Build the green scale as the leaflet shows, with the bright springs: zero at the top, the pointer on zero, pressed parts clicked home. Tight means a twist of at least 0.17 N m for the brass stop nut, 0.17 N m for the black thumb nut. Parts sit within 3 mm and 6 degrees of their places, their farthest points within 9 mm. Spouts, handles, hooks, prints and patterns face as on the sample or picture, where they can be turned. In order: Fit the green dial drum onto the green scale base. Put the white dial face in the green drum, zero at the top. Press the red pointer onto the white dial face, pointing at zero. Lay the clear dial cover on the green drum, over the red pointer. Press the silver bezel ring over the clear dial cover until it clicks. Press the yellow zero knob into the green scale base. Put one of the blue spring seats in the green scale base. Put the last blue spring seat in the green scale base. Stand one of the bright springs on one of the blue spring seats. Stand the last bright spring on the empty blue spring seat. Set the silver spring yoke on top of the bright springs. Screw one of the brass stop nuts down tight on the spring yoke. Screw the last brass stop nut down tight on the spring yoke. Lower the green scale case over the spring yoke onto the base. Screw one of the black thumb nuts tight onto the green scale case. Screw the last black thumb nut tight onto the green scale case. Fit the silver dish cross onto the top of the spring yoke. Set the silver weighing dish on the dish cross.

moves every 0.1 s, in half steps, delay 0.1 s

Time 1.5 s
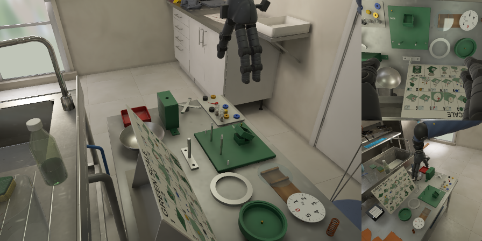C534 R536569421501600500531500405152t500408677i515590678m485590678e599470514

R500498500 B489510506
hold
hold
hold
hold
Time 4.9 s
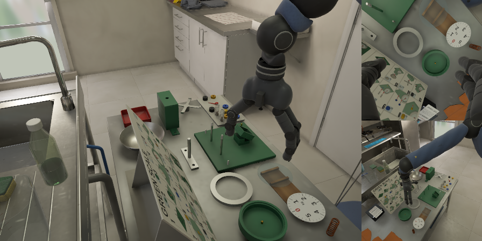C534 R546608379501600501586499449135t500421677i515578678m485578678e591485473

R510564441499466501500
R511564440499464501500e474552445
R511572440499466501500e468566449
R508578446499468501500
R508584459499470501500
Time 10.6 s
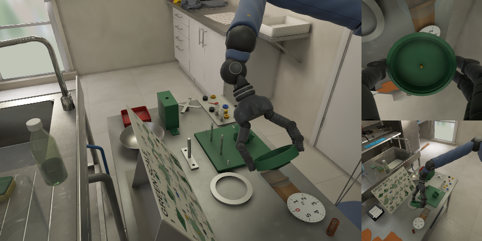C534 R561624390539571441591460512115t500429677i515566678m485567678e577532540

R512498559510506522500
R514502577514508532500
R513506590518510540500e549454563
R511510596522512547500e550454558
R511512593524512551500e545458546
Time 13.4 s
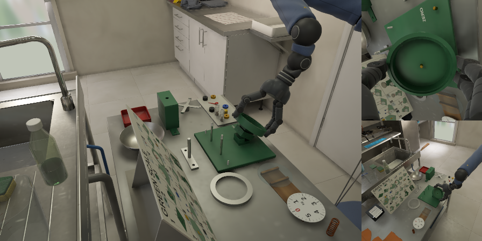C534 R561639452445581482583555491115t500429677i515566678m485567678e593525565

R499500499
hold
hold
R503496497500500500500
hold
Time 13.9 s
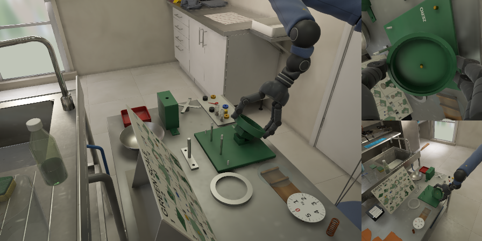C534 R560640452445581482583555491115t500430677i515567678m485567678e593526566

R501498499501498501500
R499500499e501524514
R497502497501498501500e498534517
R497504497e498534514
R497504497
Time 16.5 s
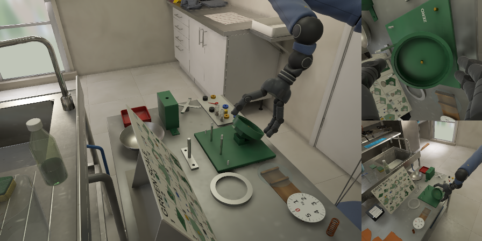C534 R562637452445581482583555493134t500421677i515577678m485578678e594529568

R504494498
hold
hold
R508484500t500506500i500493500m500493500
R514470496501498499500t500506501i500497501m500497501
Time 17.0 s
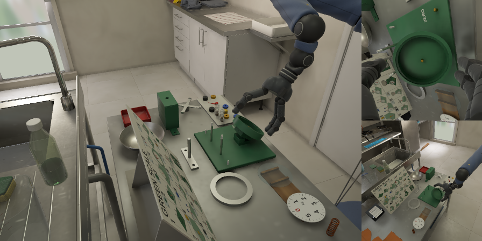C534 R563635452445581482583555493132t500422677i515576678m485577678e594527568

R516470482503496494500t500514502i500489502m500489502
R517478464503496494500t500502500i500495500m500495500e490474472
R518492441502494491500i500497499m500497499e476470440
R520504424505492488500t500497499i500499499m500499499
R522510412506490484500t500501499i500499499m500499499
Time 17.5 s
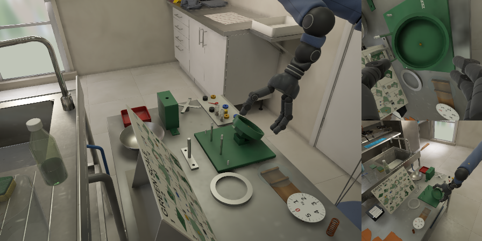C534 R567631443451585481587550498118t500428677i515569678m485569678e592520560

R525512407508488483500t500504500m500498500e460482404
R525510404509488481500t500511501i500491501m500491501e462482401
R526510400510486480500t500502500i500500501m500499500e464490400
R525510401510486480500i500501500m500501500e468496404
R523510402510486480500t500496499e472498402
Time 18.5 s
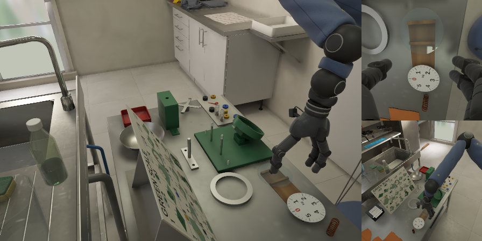C534 R581640387490599493595511528113t500432677i515567678m485567678e573514493

R523516418508490488500e494518405
R518530435507492490500
R510542453507494493500
R507544474504496496500
R504536490501498499500
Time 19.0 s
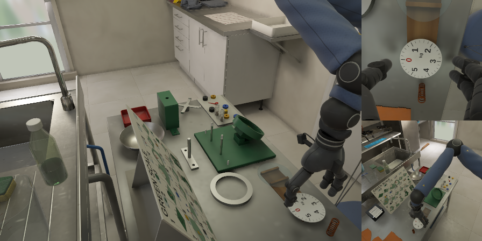C534 R585648372499600500594501535113t500431677i515567678m485567678e572519474

R503520497
hold
hold
hold
R500510500
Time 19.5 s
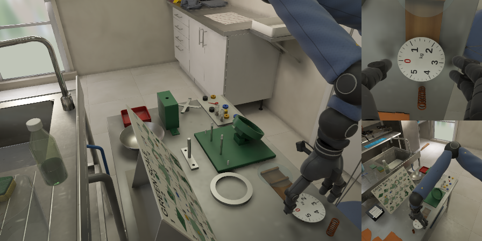C534 R585652372500600500593500536113t500431677i515567678m485567678e571523471

R500522500
R501526501
R503522500
hold
R501500499500500500500
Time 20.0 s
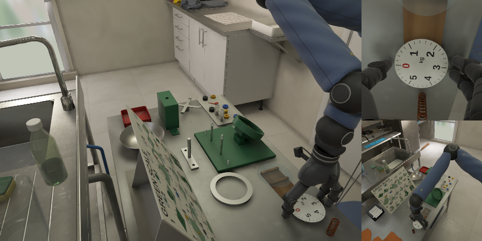C534 R585657372500600500593500536113t500431677i515567678m485567678e570526470

hold
hold
Rt500507500i500496500m500496500
Rt500508500i500495500m500495500
Ri500495500
Rt500502500i500494500m500495500
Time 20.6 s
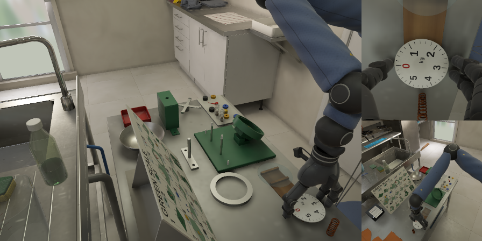C534 R585657372500600500593500536106t500436677i515565678m485565678e570527470

Ri500494500m500495500
Ri500494500m500495500
Rt500501500i500494500m500495500
Rt500503500i500494500m500494500
Rt500499500i500500501
Rm500494500
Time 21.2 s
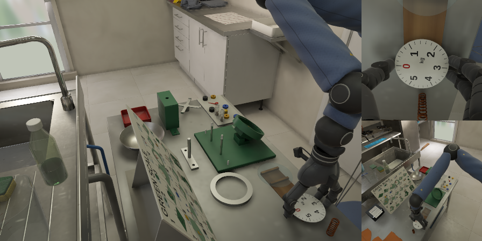C534 R585657372500600500593500536097t500438677i515557678m485558678e570527470

Rt500504500i500497500m500498500
R503500500t500509500i500494500m500496500
R503498500t500513500i500491499m500494500
R503482500i500491500m500493500e504486504
R502464504499500504500t500512500i500490500m500491500
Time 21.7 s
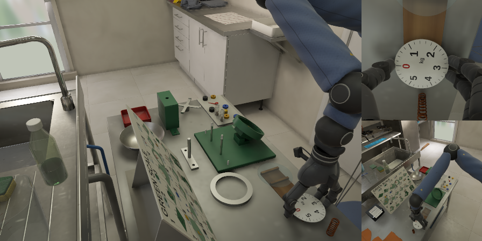C534 R585657372500600500593500535095t500439676i515556678m485557678e570527470

R498448517497500506500
R493442534496500507500
R489452554495500512500
R484466569496500513500e507472576
R480470582495502514500e509474589
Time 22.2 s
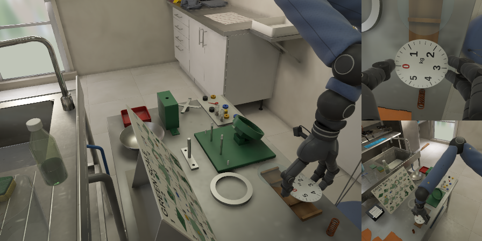C534 R581644384491600496593510535094t500439676i515556678m485556678e573516486

R478470590495502517500e511478601
R478470596494502519500e514484610
R477470595493502520500e519488611
R477470595494502522500e521490611
R477470595494502522500e526496615
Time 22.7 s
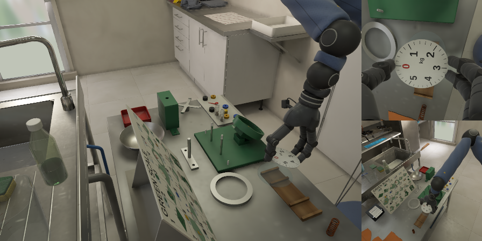C534 R575637407475596490591527533094t500439676i515556678m485556678e576511509

R477470595494502522500e530502616
R478470593495502520500e533508619
R477472592495502520500e537516620
R477472592494502519500e546522622
R479474586495502517500e547528621
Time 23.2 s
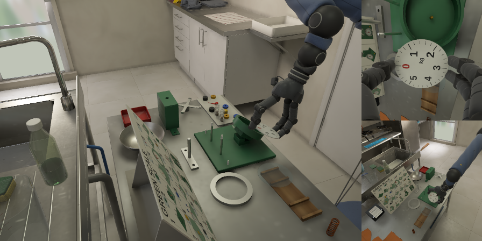C534 R566628435456588484583547528094t500439676i515556678m485556678e588512548

R480480579497502516500e545536611
R478498563498502511500e536544589
R477518544498502509500e523548567
R480532522499502507500
R488532505
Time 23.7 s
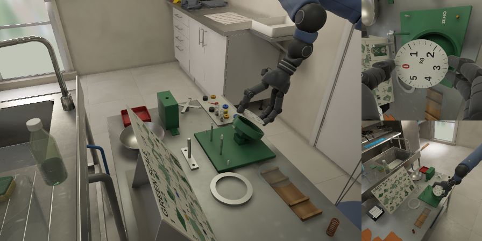C534 R560630451447583482579556526094t500439676i515556678m485556678e596522567

R497518497500500503500
hold
hold
hold
R497504497499500501500
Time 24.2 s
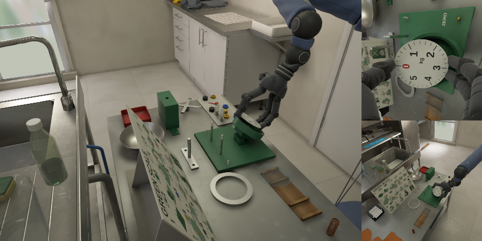C534 R559633451446582482578557526094t500439676i515556678m485556678e595524567

R494510497496500502500
R497508500
hold
hold
hold
Rt500509500i500493500m500494500
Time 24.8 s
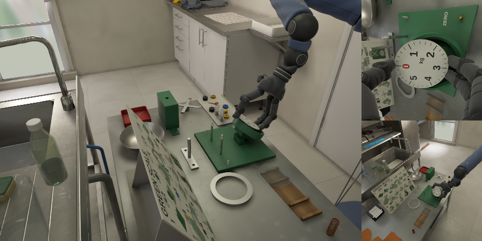C534 R558635451445581480578558525094t500439676i515556678m485556678e595527569

Rt500503500i500498500m500498500
Rt500499500i500501500m500501500
Rt500498500i500502500m500502500
Rt500497500i500503500m500503500
Rt500496500i500504500m500504500
Ri500506500m500506500
Rt500499500m500504500
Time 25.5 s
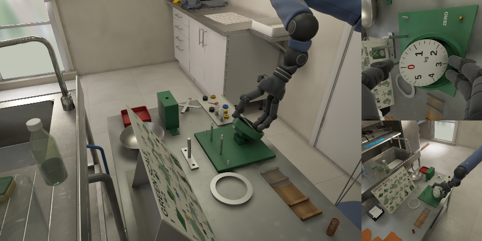C534 R558635451445581480578558525104t500434676i515561678m485561678e595527569

Ri500503500
Rt500501500m500501500
hold
R506490500i500502500
R508484500
R508480500
R508480500
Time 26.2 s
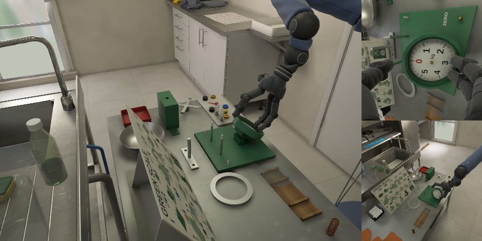C534 R558633451445581480577558525106t500435676i515564678m485563678e596526570

hold
R504494498
hold
hold
R504488498t500509500i500492500m500491500
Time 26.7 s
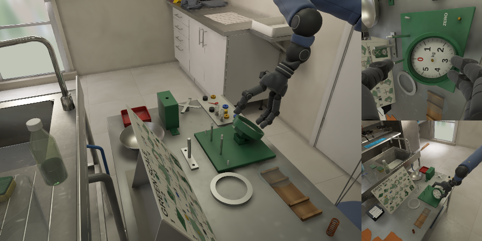C534 R559631451445581480578558525106t500435676i515564678m485563678e597525570

R507482501t500513500i500488500m500488500
R505484507501500499500i500488500m500488500
R501492514i500488499m500488497e519506530
R496500526501498496500t500503500i500488493m500488492
R491504537503496494500t500503500i500488489m500488488
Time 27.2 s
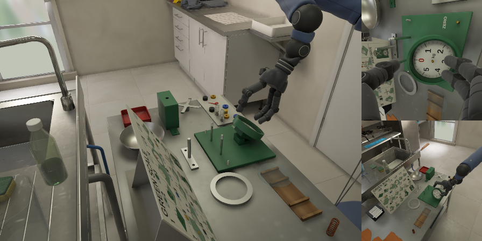C534 R559629455447582480578557526076t500448676i515547676m485545675e600525575

R484506550504496490500t500509493i500487483m500487485
R479508559505496488500t500512488i500489488m500489489
R478510563505494488500t500512485i500489493m500489494e549538563
R478512566506494487500t500512488i500490498m500491498
R479510565508494485500m500495500
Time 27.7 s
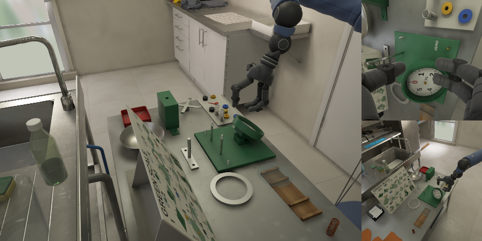C534 R554632470456588481582548531045t500462664i515530661m485529660e610533588

R478512566509492484500t500506497i500495500m500495500
R478512566509492484500t500505499i500495500m500495500
R478512566509494484500t500506500e522516523
R479512565509494484500t500506500e516510515
R478510566509492484500t500505500e512510511
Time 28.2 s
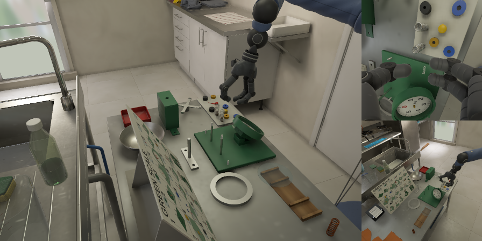C534 R547637490473595486586530541026t500473659i515521660m485521660e618540598

R478510566510492482500t500504500e506506508
R478510566512494484500t500500499i500499499m500499499e500502503
R477512565511494485500t500503498i500496499m500496499e496500496
R477512565511492485500t500501500i500499500m500499500
R478510563511494488500t500504499i500498499m500498499
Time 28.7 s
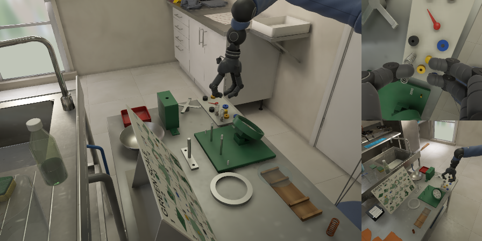C534 R541640508488599492586515549020t500477658i515519659m485519659e619541598

R482512559509496490500t500500501i500502501m500502501
R486518549508496491500
R488524540507496493500t500499501
R492534527508496494500
R495538517507496495500e481502485
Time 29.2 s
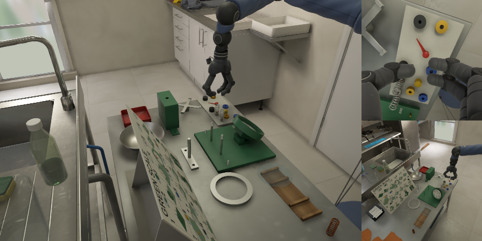C534 R537648522499600499584502554020t500478658i515520660m485520660e616542596

R497532506e485500487
R501522501501500499500
R503510500501500499500
hold
hold
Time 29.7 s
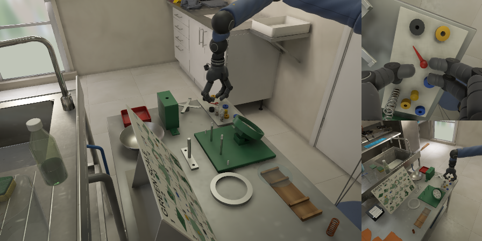C534 R536654524501600501584499554020t500478658i515521660m485521660e614542594

hold
hold
hold
R503494500
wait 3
R503512497500504500500
R504526498500506500500
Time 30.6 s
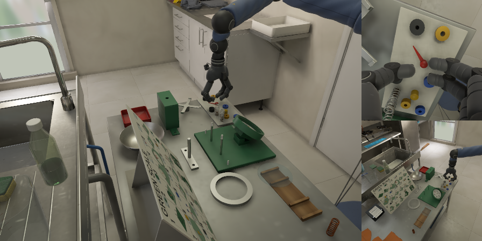C534 R536653524501600501584499554020t500478658i515521660m485521660e614542594

R503528500
R503522500
R504512498
hold
hold
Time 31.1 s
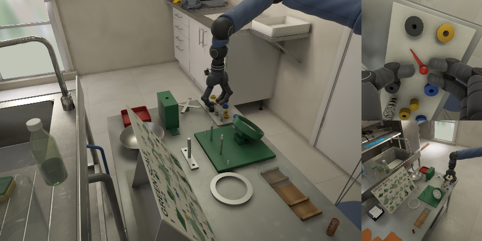C534 R537660524501600501585499552020t500478658i515520660m485521660e613544594

hold
Ri500501500
Rt500505500i500496500m500496500
Ri500495500m500495500
Rt500505500
Rt500503500i500495500m500495500
Rt500503500i500495500m500495500
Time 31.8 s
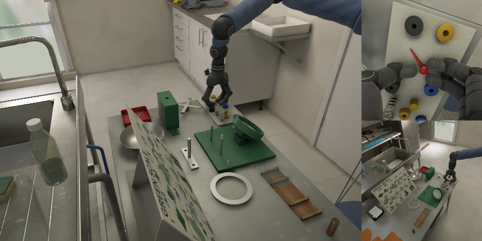C534 R537660524501600500585499552012t500482658i515517660m485517660e613544594

Rt500503500i500495500m500495500
Rt500503500i500495500m500495500
Rt500499500i500495500m500495500
Ri500495500m500495500
R501498499t500501499i500499499m500499499
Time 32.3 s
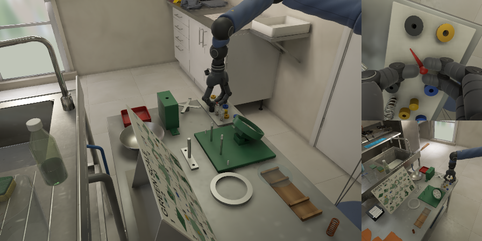C534 R537660524501600500585499552004t500484659i515510660m485510660e613544594

R501494499t500503499
R501478499500498503500t500505499i500499499m500499499
R505458494502496504500
R510438480503492508500e507480501
R516428461503486511500e506472497
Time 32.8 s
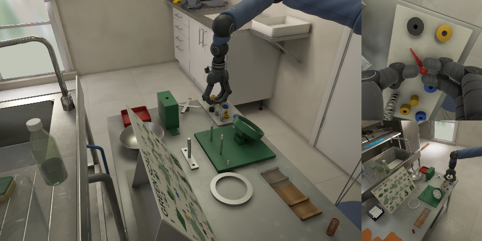C534 R537656523499600501585500553002t500485659i515510660m485510660e614544595

R527438441506482514500
R533458425505480515500
R539470412505476518500
R542474403505472521500e480476477
R544476400504472522500e480474477
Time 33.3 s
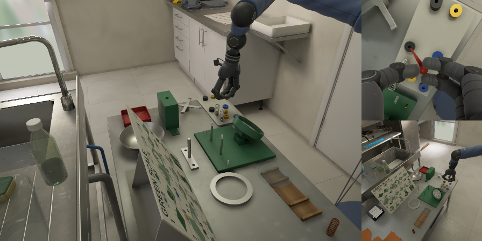C534 R543642506485599504573509567002t500485659i515510660m485510660e613537592

R543476404501472523500e482478475
R544478403498470523500e480482471
R542476403498472523500e477482471
R542476403497472521500e474482466
R543478404497472521500e473482462
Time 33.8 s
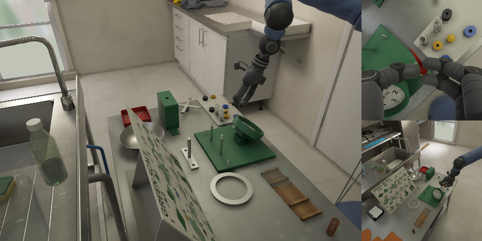C534 R554636479462593499549521585002t500485659i515510660m485510660e606528582

R540478407495474520500e474482460
R537484415495478517500e472486459
R525502428494484513500e471500463
R514520443495486509500
R502532464496490507500
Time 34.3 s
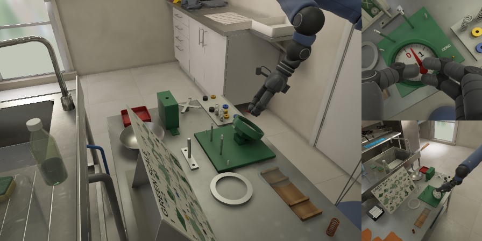C534 R563633455449585486525530592002t500485659i515510660m485510660e596521567

R495534485497494506500
R497522494
hold
hold
hold
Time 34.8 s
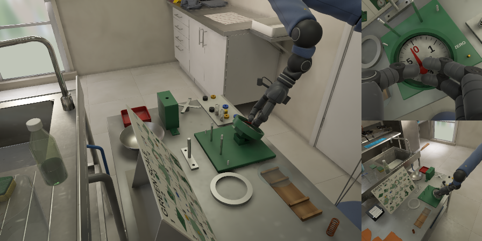C534 R562640450446582482519532593002t500485659i515510660m485510660e592526564

R497500500503498500500
R490502502506496500500
R487506499506496500500
R489508498
R494508497
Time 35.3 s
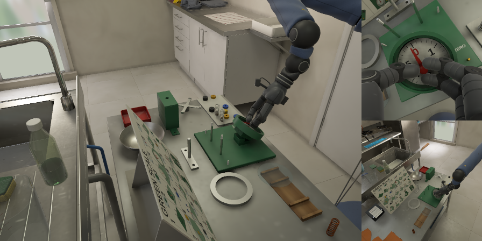C534 R560641451447583484517530594002t500485659i515510660m485510660e591527563

R498504496
R500502497501500501500
R501500499
hold
hold
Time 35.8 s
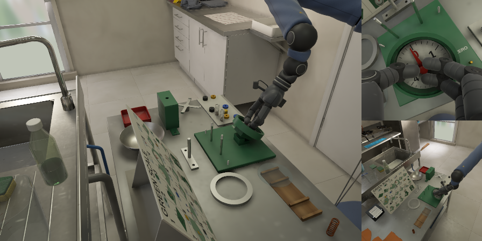C534 R558643450447583484517529594002t500485659i515510660m485510660e590528562

hold
hold
hold
R504498498
hold
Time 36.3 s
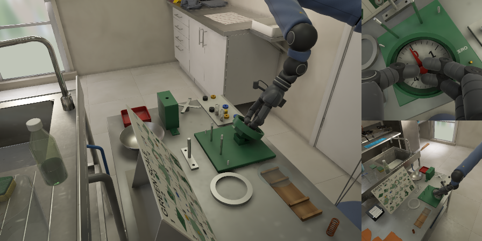C534 R559643450447583484517529594002t500485659i515510660m485510660e590528562

hold
R501498499t500503498
Rt500505497i500496498m500497498
R501498499t500508495i500494496m500494496
R501498499t500508495i500493496
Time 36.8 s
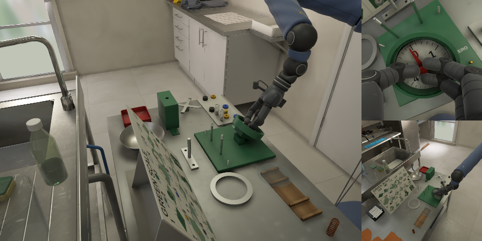C534 R558643450447583484517529594001t500486659i515510660m485509660e590528562

Rt500509495m500494497
Ri500492496m500496499
Rt500509495m500499501
Rt500510494i500490494
Rt500511493i500488493m500499500
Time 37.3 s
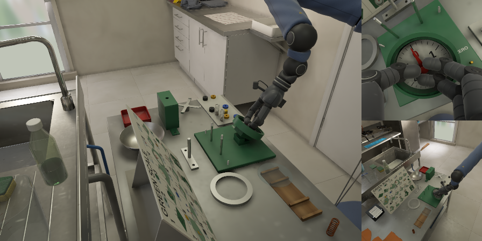C534 R558643450447583484517529594000t500487658i515510660m485503657e590528562

R501500499
R499502499t500512493i500487493
Rm500496498
hold
hold
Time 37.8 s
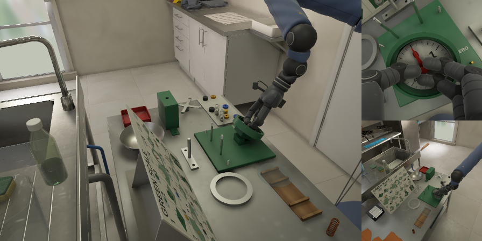C534 R558643450447583484517529594000t500488658i515511660m485502656e590528562

R500504500e503504506
R499506499
hold
Ri500490495m500499500
hold
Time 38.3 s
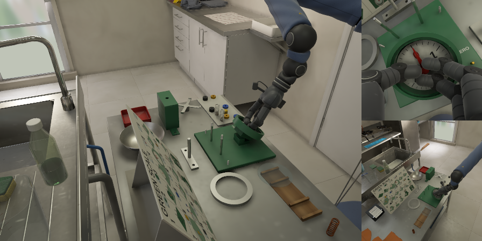C534 R558643450447583484517529594000t500488658i515509660m485501656e590528562

hold
R501504501503496500500
R501504501504492501500
R501504501504494501500
hold
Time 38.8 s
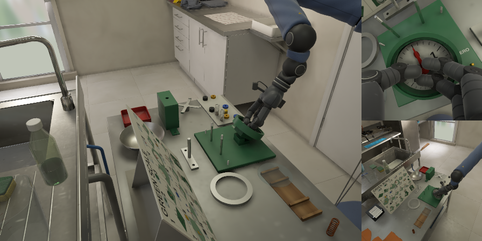C534 R558643450447583484514527595000t500488658i515509660m485501656e590528562

hold
R500506500
R497508500
hold
hold
R497510500
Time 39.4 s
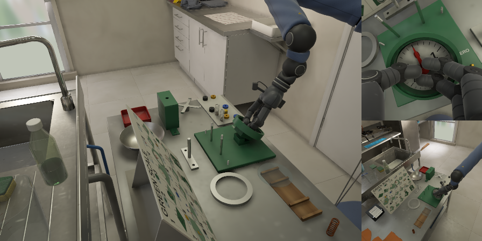C534 R558643450447583484513527595000t500488657i515509660m485501655e590528562

R497512500
R497512500
hold
hold
R500504500t500505497i500495498
R503498500t500500501i500499500m500499500
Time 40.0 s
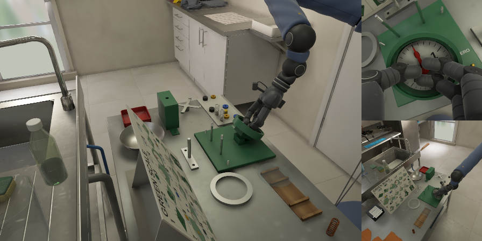C534 R558644450447583483513527595000t500488657i515509660m485501655e590529563

R503498500t500498500i500501500m500502500
R503498500t500497500i500503500m500503500
Rt500496500i500504500m500505500
R504498498t500492501i500508500m500512502
R507494501t500491502i500508500m500516505
